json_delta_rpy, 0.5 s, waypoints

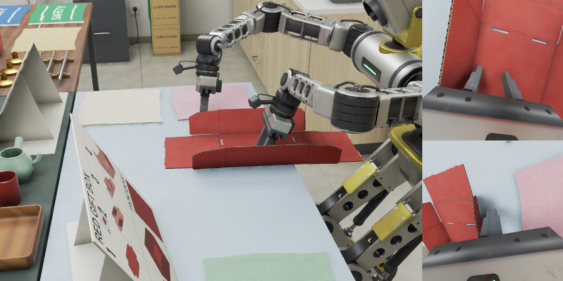R 546 -133 32, 15 33 -93, -3 -94 -33, 0. L 422 67 18, 38 -3 -92, -9 -100 0, 45. Base. Camera 753 1302 739, -14 -87 -48, -99 16 -1

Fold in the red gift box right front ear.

{"right": {"position": {"x": 18.4, "y": 35.2, "z": -0.1}, "rotation": {"roll": -0.4, "pitch": 1.1, "yaw": -0.2}}, "left": {"position": {"x": -0.7, "y": -0.3, "z": -6.9}, "rotation": {"roll": -0.2, "pitch": 0.6, "yaw": -0.4}}, "base": {"forward": -0.3, "left": 0.0, "turn_left": 0.0}}
